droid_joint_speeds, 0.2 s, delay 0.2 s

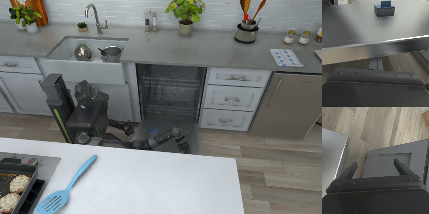R joints 78 4 44 -19 -93 160, 798 -189 620, 50 -40 -77, 30 -75 59, 110. L joints -35 13 98 -60 24 -95, 328 280 214, 91 -28 -30, -19 -93 31, 0. Torso joints 209. Camera 704 -1015 1853, -9 72 -69, 99 11 -1

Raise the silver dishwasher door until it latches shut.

[0.01, -0.01, -0.01, 0.00, 0.00, 0.00, 0.00, -0.18, -0.13, 0.51, 0.24, -0.51, -0.26, 1.00, 0.000]
